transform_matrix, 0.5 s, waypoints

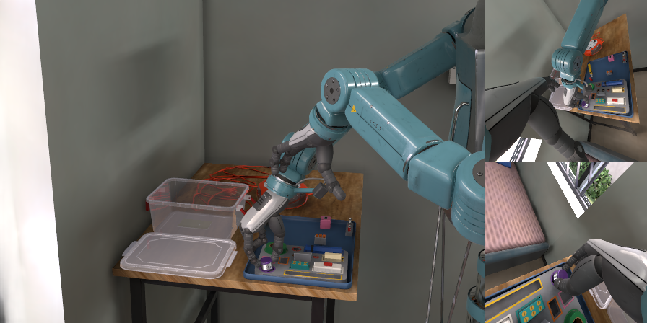R 491 135 40, -14 -7 -99, 86 49 -16, 10, tips 17 30 124, 15 65 125, 7 45 62. L 405 216 225, 0 0 -100, -71 71 0, 96, tips 15 36 106, 21 -129 107, 4 -130 108. Base. Camera 320 1250 598, 18 -94 -30, -98 -19 1
right matrix: -0.496 0.857 -0.143 0.491 0.869 0.490 -0.073 0.135 0.007 -0.160 -0.987 0.040; gripper: 0.010; thumb: 0.017 0.030 0.124; index: 0.015 0.065 0.125; middle: 0.007 0.045 0.062
left matrix: -0.707 -0.708 0.003 0.405 -0.708 0.707 0.000 0.216 -0.002 -0.002 -1.000 0.225; gripper: 0.096; thumb: 0.015 0.036 0.106; index: 0.021 -0.129 0.107; middle: 0.004 -0.130 0.108
base: 0.000 0.000 0.000

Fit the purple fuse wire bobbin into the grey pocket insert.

right matrix: -0.492 0.870 0.011 0.488 0.870 0.492 0.009 0.132 0.003 0.014 -1.000 0.033; gripper: 0.000; thumb: 0.018 0.044 0.120; index: 0.017 0.051 0.120; middle: 0.007 0.044 0.063
left matrix: -0.704 -0.711 -0.003 0.405 -0.711 0.704 0.004 0.216 -0.001 0.005 -1.000 0.225; thumb: 0.015 0.037 0.107; middle: 0.004 -0.131 0.108
